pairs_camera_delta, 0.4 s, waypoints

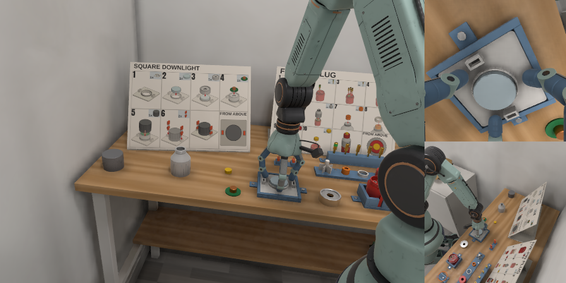R 188 105 878, -5 90 43, -93 12 -35, 68, tips 0 -42 146, 36 21 146, -36 21 147. Base. Camera 497, 5 -90 -43

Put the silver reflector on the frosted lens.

position x=+16 y=-64 z=-36 rotation rx=+0.1 ry=-0.8 rz=-0.4 grip=+1 thumb thumb_x=+0 thumb_y=-1 thumb_z=+0 index index_x=+1 index_y=+1 index_z=+0 middle middle_x=+0 middle_y=+0 middle_z=+0 | base forward=+0 left=+0 turn_left=+0.0
